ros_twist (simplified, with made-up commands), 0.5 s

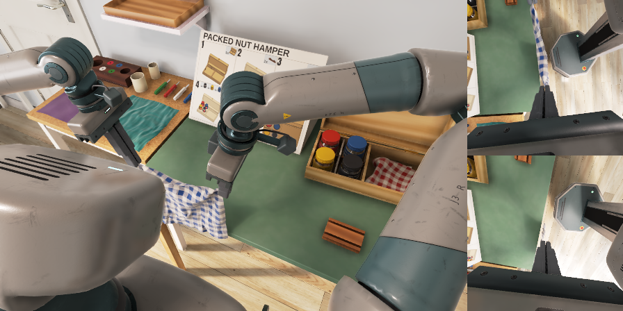R 368 2 1032, 2 21 -98, -100 6 0, 1. L 384 241 1032, -1 -21 -98, -100 6 0, 2. Base. Camera 28 -169 1569, 61 26 -75, 33 -94 -5

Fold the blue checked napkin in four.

right_twist: {linear: {x: 0.075, y: -0.006, z: -0.127}, angular: {x: 0.00, y: 0.00, z: 0.00}}
right_gripper: {position: 0.000}
left_twist: {linear: {x: 0.076, y: -0.002, z: -0.127}, angular: {x: 0.00, y: 0.00, z: 0.00}}
left_gripper: {position: 0.000}
cmd_vel: {linear: {x: 0.000, y: 0.000}, angular: {z: 0.000}}
